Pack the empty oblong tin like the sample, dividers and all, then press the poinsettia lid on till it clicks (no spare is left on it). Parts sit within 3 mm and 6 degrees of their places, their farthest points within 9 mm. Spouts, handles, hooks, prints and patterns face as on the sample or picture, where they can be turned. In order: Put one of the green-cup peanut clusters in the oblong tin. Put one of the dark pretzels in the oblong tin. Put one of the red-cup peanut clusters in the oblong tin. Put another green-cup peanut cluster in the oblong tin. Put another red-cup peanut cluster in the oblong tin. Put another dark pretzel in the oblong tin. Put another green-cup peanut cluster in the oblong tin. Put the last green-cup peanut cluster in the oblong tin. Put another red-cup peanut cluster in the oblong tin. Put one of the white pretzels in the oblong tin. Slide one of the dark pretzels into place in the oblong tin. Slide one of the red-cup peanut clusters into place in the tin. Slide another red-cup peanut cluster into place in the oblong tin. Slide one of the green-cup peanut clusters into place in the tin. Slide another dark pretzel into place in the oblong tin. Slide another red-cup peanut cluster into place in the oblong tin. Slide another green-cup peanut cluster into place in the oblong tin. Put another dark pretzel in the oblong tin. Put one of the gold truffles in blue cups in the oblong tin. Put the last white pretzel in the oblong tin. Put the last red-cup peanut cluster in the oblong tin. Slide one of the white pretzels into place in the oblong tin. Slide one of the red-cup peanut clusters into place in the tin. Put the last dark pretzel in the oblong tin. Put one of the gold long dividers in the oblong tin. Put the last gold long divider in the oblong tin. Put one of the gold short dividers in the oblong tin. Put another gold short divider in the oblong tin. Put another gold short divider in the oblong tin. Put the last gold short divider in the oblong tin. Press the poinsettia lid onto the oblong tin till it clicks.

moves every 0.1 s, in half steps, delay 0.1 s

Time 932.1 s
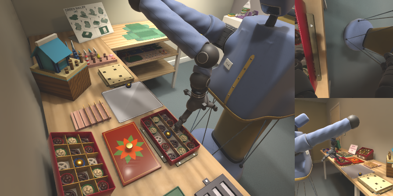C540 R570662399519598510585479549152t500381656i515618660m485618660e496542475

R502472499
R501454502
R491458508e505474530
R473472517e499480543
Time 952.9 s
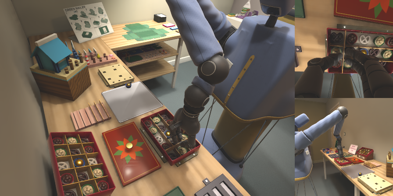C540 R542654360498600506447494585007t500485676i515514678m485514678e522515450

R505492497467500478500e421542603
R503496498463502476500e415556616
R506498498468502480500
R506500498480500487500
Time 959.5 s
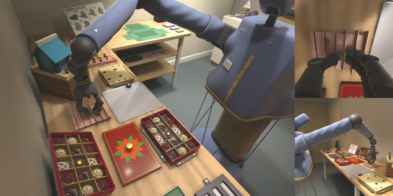C540 R437662408506600502585493552007t500485676i515514678m485514678e493543492

hold
Rt500505500i500494500m500494500
Rt500504498i500497498m500497498
Rt500510495i500492496m500492496
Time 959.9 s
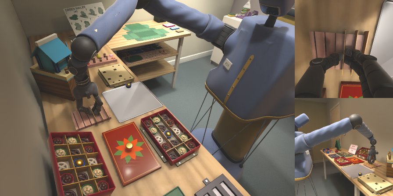C540 R437662408506600502585493552000t500488677i515510679m485510679e493543493

Rt500517491i500487493m500487493
R502490499t500518490i500486493m500486493
R502480499t500518491m500486493
R502460499i500486494m500486494
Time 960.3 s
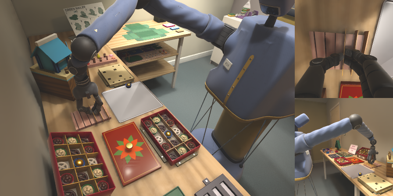C540 R437661408507600502585493552000t500490676i515509677m485509678e493543493

R503438498t500517492
R516434495502506499500e515468490
R537454488502516499500
R566476474502530499500
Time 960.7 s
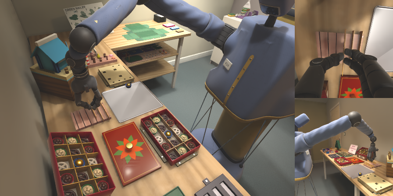C540 R437652407506600502586494551000t500490676i515509677m485509678e495537493

R598492463502544499500
R619500456502554499500
R627502454500556500500e491516513
R627500454500556500500e501498502
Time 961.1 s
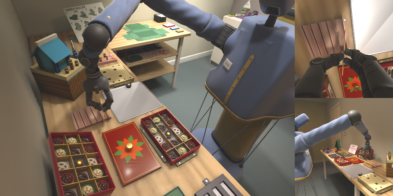C540 R456649400507600501597493524000t500490676i515509677m485509678e495537496

R624498453502556499500e505490490
R624500453501556497500e500502486
R624502453499556498500e494518483
R627502454499556498500e495518477
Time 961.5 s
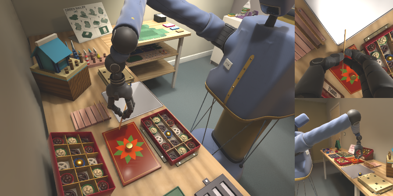C540 R481649391506600499598494484000t500490676i515509677m485509678e496535496

R629500453499558498500e508492464
R629502453501558497500e511490457
R629500453501558497500e504506455
R624502453499556498500e501520450
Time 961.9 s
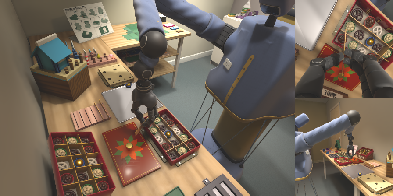C540 R507650381505600497583494445000t500490676i515509677m485509678e497534489

R619502456499554498500e501520447
R600502464499544498500e504516450
R568500476499530498500
R535498487499516498500
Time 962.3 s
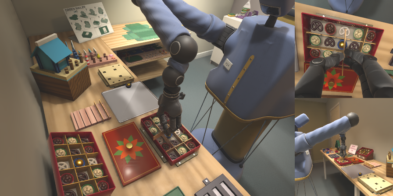C540 R529650373504600495560494420000t500490676i515509677m485509678e498537477

R514498496
hold
hold
hold
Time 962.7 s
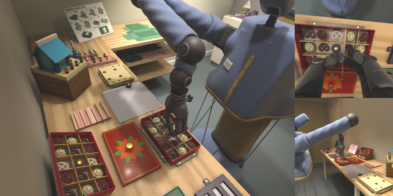C540 R535650371504600494552493415000t500490676i515509677m485509678e498538475

hold
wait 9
R504500500
R506502501501500497500
R508506505
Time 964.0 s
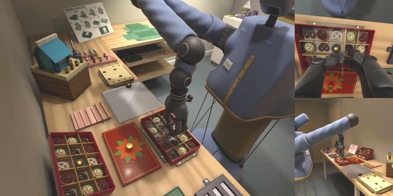C540 R535650371504600494552493415000t500490676i515509677m485509678e498538475

R505508504502500496500
R503508501502500496500
R501506497502500496500
R502506499
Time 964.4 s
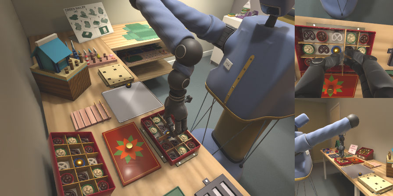C540 R536652372507600495552492415000t500490676i515509677m485509678e497540475

R502504499
R501502497
R501504497498500504500
R503508498497500507500
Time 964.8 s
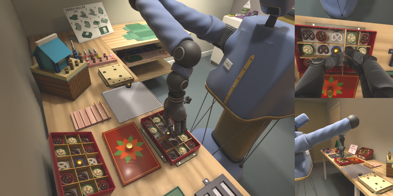C540 R536653372508600496552492415000t500490676i515509677m485509678e497541475

R504508500495500508500
R504506500496500505500
R503506501
R503508501
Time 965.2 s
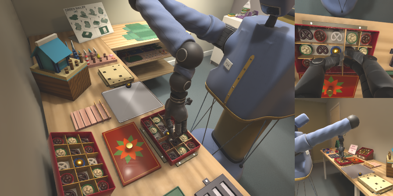C540 R536655372504600493552492415000t500490676i515509678m485509678e497541475

R504508500
R504508500
R503508498
hold
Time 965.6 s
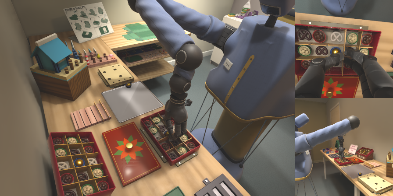C540 R536657372504600493552492415000t500490676i515509677m485509678e496543475

R502502499
hold
hold
hold
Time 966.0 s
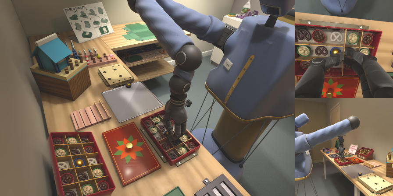C540 R536658372504600493552492415000t500490676i515509678m485509678e496543475

Rt500510496i500491496m500491496
Rt500502499i500498499m500498499
Rt500499500i500501500m500501500
Rt500498500i500502500m500502500
Rt500498500i500503500m500503500
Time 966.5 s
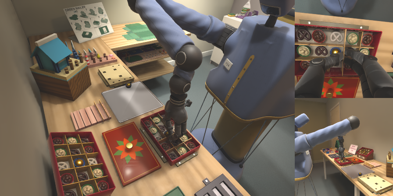C540 R536658372504600493552492415000t500489676i515510678m485509678e496543475

hold
Rt500499500
Rt500499500m500501500
Rt500499500i500501500m500501500
Rt500498500m500501500
R502496499m500501500
R502486499
R503476501501500502500
